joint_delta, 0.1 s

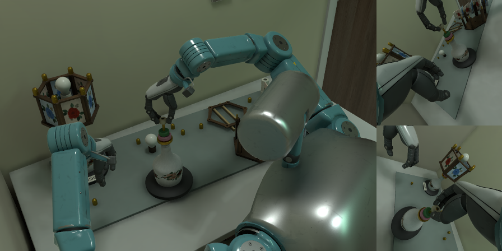R joints 146 17 -84 90 93 -85 56, 565 5 259, -1 -1 -100, 94 35 -2, 16, tips 15 30 124, 24 61 125, 6 61 125. L joints 128 53 -73 93 112 -83 -14, 580 220 212, 0 0 -100, -50 87 0, 42, tips 15 -18 124, 24 -75 126, 6 -75 125. Torso joints 73. Base. Camera -67 679 927, 50 -62 -60, -80 -60 -5

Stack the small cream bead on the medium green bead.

R494503497512494505508485t501508498i499495499m500495498 L500500500500500500500501t500500500i500500500m500500500 B500500500
